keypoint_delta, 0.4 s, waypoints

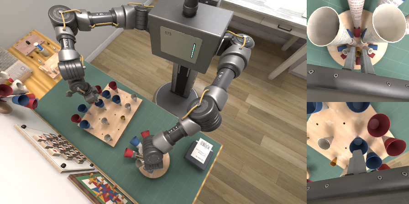R -390 745 348, 1 100 0, -50 0 87, 0. L -63 842 23, -9 99 5, 48 0 88, 14. Base. Camera 925, -6 91 40, 100 7 0

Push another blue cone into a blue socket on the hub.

R499506501500500498496500506 L500500499496500498501500506 B500500500
